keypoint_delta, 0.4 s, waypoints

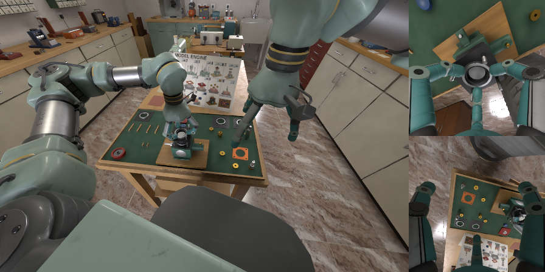R 136 242 251, 0 100 0, -93 0 37, 142, tips 0 -82 147, 71 41 147, -71 41 147. L -93 392 376, 1 100 0, 99 -1 -13, 45, tips 0 31 134, 26 -15 132, -27 -14 132. Base. Head 22 47. Camera 534, 0 74 68, 100 0 0

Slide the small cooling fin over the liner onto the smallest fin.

R500500500 L498504500489500501517501497t500494497i493504497m509505496 B500500500
